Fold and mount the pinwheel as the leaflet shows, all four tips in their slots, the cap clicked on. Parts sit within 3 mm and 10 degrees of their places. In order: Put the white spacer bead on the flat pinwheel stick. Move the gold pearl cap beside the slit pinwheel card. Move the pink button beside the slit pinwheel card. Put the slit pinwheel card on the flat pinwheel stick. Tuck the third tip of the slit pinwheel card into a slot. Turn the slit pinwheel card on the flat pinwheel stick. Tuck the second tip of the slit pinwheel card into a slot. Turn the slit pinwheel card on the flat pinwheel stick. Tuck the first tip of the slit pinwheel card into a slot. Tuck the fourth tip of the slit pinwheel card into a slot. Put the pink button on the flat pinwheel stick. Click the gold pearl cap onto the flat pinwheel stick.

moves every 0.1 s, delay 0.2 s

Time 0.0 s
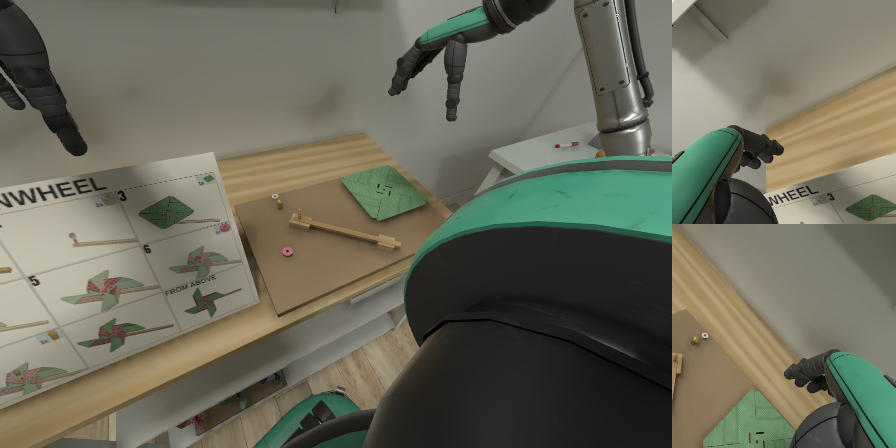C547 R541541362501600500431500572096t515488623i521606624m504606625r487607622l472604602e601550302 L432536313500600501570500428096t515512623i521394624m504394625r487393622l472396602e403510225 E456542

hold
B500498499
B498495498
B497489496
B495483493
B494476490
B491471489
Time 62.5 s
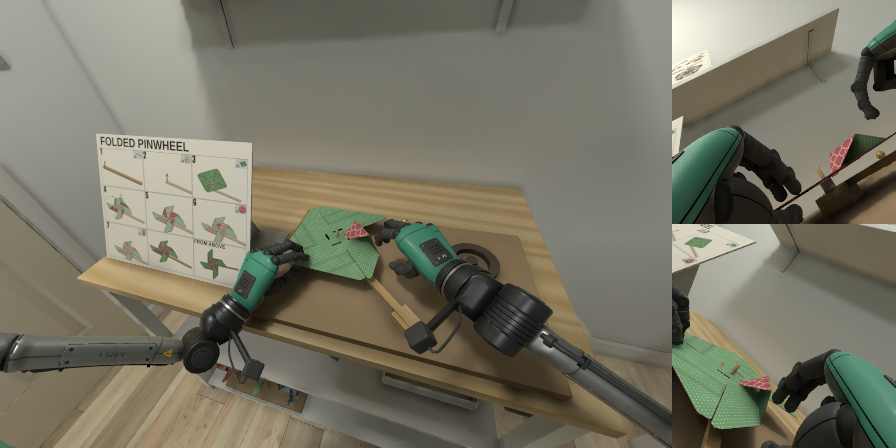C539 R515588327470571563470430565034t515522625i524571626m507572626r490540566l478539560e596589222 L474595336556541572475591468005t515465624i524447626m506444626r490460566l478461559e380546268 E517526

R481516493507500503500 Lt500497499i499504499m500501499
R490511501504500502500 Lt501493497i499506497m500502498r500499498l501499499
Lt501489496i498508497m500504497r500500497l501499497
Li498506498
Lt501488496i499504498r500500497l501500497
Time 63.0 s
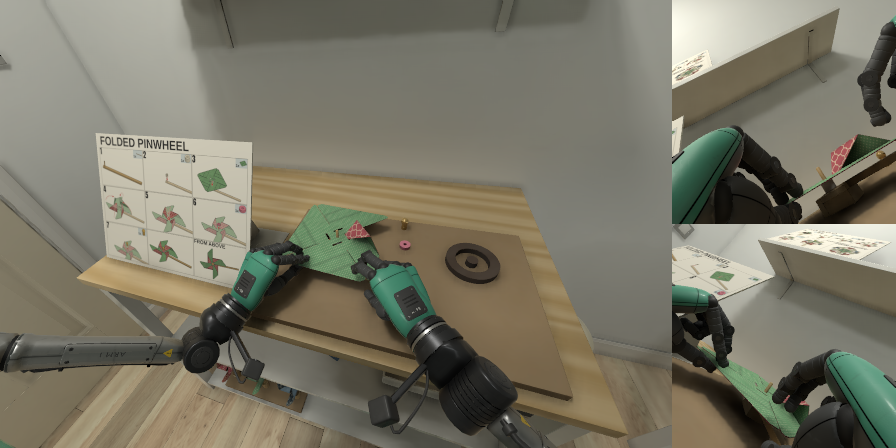C539 R506593320467562571474421556034t515522625i524571626m507572626r490540566l478539560e586598212 L475595336556541572475591468000t515464624i524450626m506447625r490460566l479461559e380545268 E517526

Lt502488496r500500497
Ll500500498
R498501502501500501500t500507500i500494500m500494500 Lt502489497r500500497l500500498
R496503507503501501500
R494502509503501501500t500507500i500493500m500494500 Lr500499497l500499498
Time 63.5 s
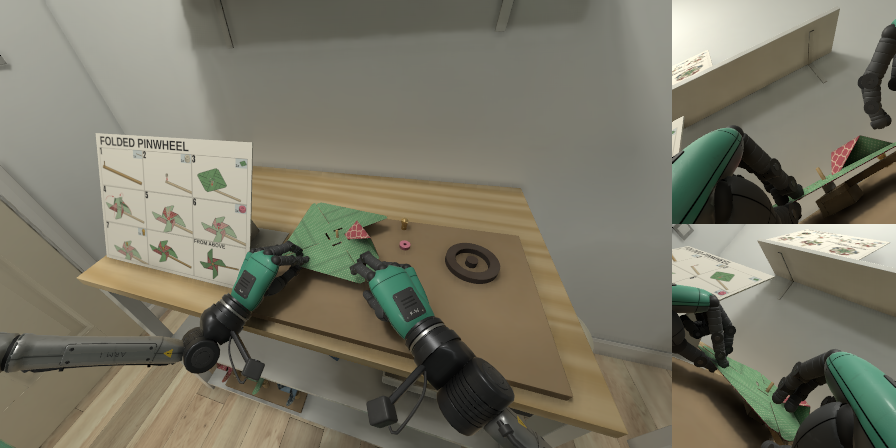C539 R506594321466562571474421556034t515523625i524571626m507571626r490540566l478539560e585599212 L475595336556540572475591468000t515463624i524451625m506448624r491460561l479460555e380546268 E517526

R495497508t500505500i500493500m500494500
R497491506t500505500i500493500m500494500
R499485504499500500500t500505500i500493500m500494500 Lm499502499r499499499l500499499
R499481504497500499500t500505500i500493500m500494500
R498481505496500498500t500506500i500493500m500494500
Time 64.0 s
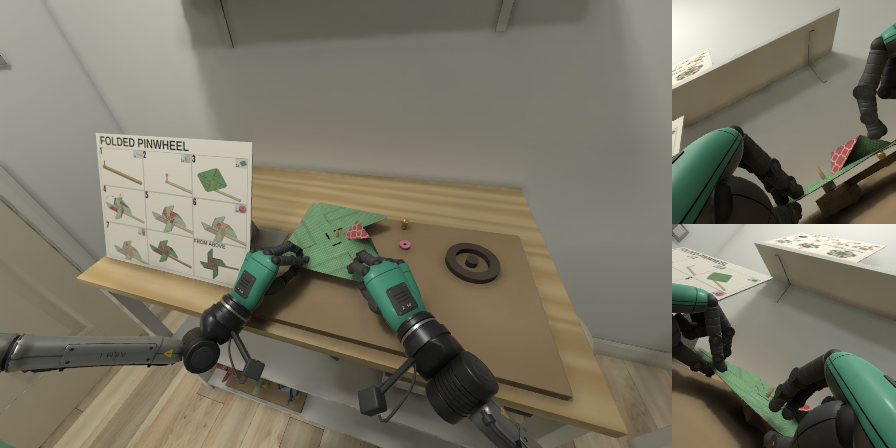C539 R503592324466559573475419554013t515532625i524560626m506561626r490540566l478539560e582600215 L475595336556540572475591468000t515464624i524451625m506448624r491459558l479459552e380546268 E517526

R497483507496500498500t500506499i500493499m500494499 Lm500502499r500499499l500499499
R497485507496500498500t500506499m500494499
R497488507495500498500t500503499m500499499
R497490506495500498500t500507498i499496499m500498499r500501498l501500498
R497493505495500498500t501508497i498495498r500500497
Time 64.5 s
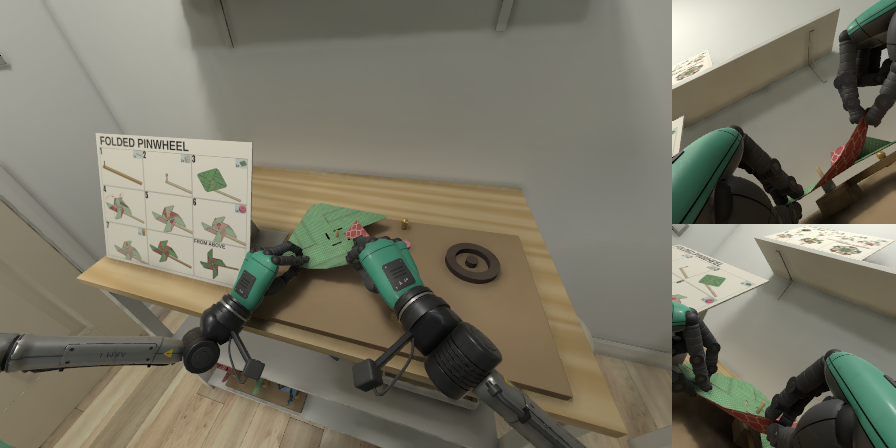C539 R502585327468564570474423558000t515538625i524552626m507553625r490540566l478539560e586596224 L475595336556540572475591468000t515464624i524451625m506448624r490458556l478458551e380546268 E517526

R498495503496500498500m499497499r500500497l501500497
R499497503494500497500r500500497
R499497503492499496500r500500497l500500497
R498497505489499495500r500500497
R497498506485500494500 L500500500t501488496m500501500r500499499
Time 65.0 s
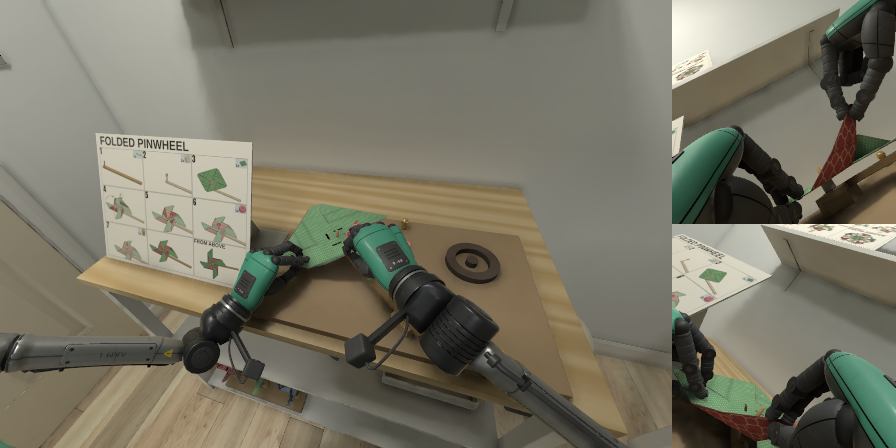C539 R501582329471572563470431566000t515539624i524551626m506552625r490540562l479539556e587590234 L475595336556540572475591468000t515464624i524451625m506448624r490458556l478458551e380546268 E517526

R496498508483500492500r500501498l500501498
R495498509482500491500
R495500510482500491500e490475534
R495501510482500492500t501507498r500501499l500501499
R496501510482500492500
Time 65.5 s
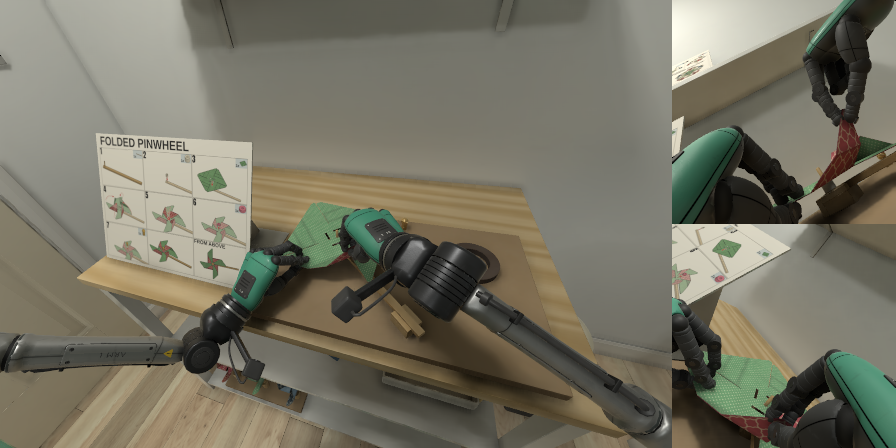C539 R500582331480587544464451579000t515539624i524551625m506552625r490541559l479540553e586582247 L474594336556540572475591468000t515463624i524451625m506448625r490457556l478458551e380546268 E517526

R496502509482500492500
R495503510482499492500r499501499
R495504511482499492500
R495505511483500492500
R495506510483500492500
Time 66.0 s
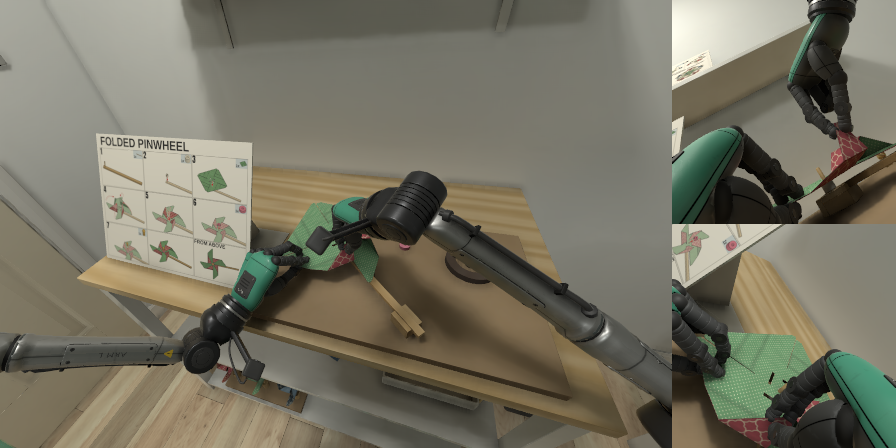C539 R499584335493599515459484590000t515539624i524551626m506552625r490542558l478541553e577571261 L475595336556540572475591468000t515463624i524451625m506448625r490457555l478458551e380546268 E517526

R495505509485500493500
R496503507489500495500
R498502504494500497500
hold
hold
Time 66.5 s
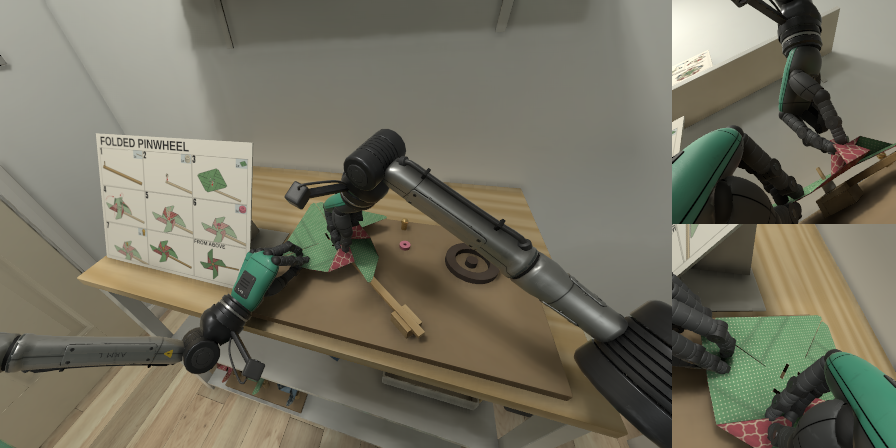C539 R497586339506599487459514590000t515539624i524552626m506553625r490542557l478541552e565562270 L475595336556540572475591468000t515463624i524451625m506448625r490457555l478458551e381546268 E517526

hold
hold
Rt501505499i499496499
R499499500t500501500i500499500m500499500
R500498500t500499500i500501500m500501500
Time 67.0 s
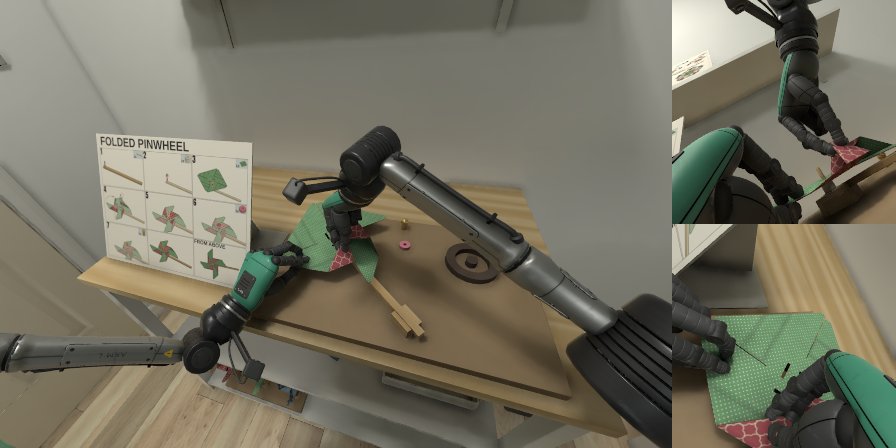C539 R497587339507599485459516590000t515539624i524552626m506553625r490542557l478541552e564561270 L475595336556540572475591468000t515463624i524451625m506448625r490457555l478458551e380546268 E517526

R500497500501500501500t500499500m500502500
R501495499504500502500t500498500i500502500m500502500
R502493497508500504500t500498500i500503500m500503500
R503489494513500506500t501494500i500509500m500507500r500499502l500500501
R504487493516501507500t501491500i500513500m500510500r500499504l501498503
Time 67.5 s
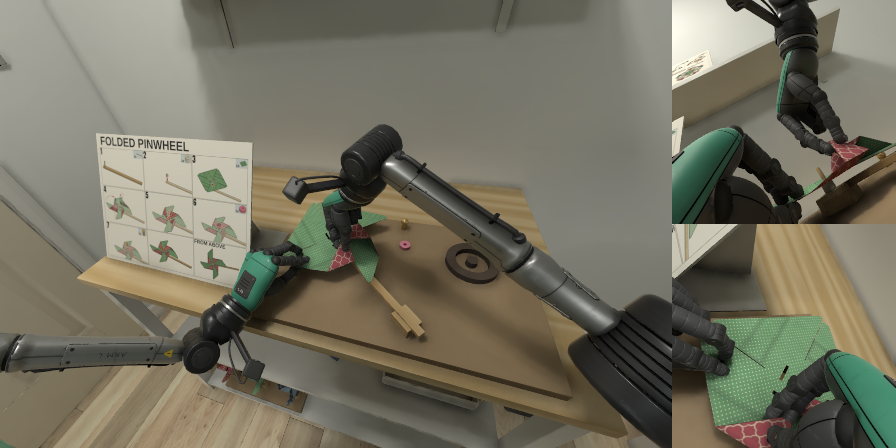C539 R497586339505599487458514590003t514537625i524554626m506555626r490542557l478541552e565562270 L475595336556540572475591468000t515463624i524451625m506448625r490457555l478458551e381546268 E517526

R504488491517501508500i500509500l501498503
R504491490517500508500l500499502
R505496488517500508500t500500499r500500502l500500502
R506499487517500508500t500501500r500500502
R506501486517500508500r500500502l501500502
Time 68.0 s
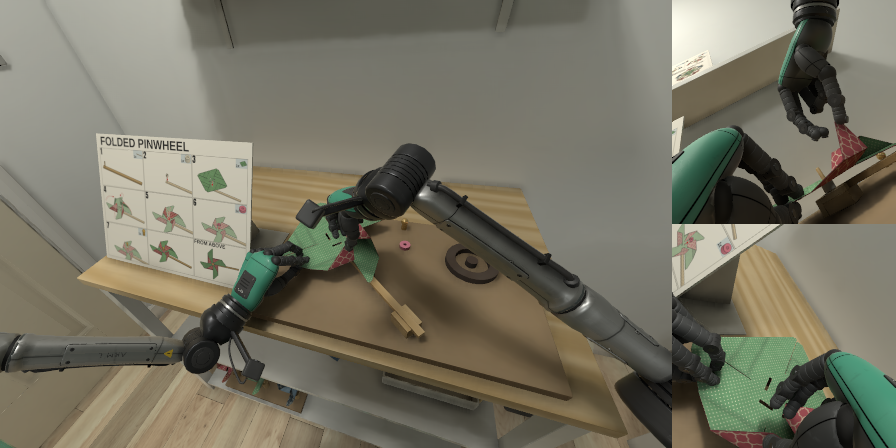C539 R498580336492598517459482589023t515527625i524566626m506565626r490541561l478539556e578571261 L475595336556540572475591468000t515463624i524451625m506448625r490457555l478458551e381546268 E517526

R505501486518500508500i500500499r500500502e522519471
R505501486518500508500r500500502l500500502e519519469
R505502486517500508500r500500502l500500502
R505501487517500508500
R505502488516500507500r500499501
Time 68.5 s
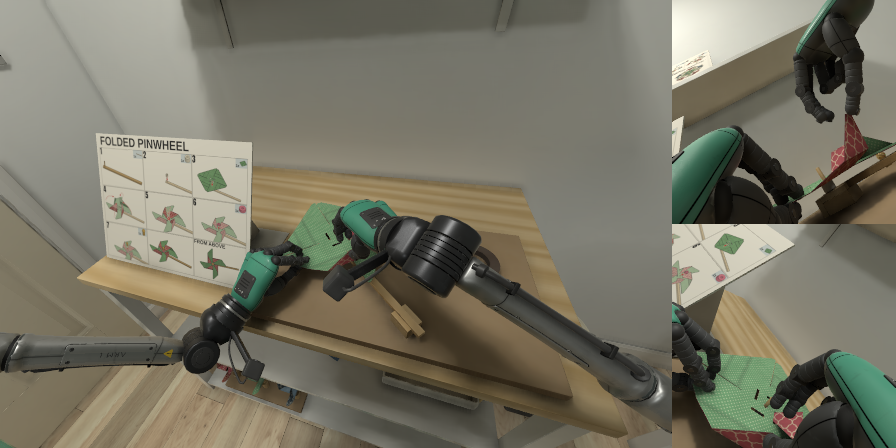C539 R500579331480588543463453580022t515528625i524565625m506565626r490541564l479539558e587579249 L475595336556540572475591468000t515463624i524451625m506448625r490457555l478458551e380546268 E517526

R504502491513500506500
R503502494509500504500
R501501497
hold
hold
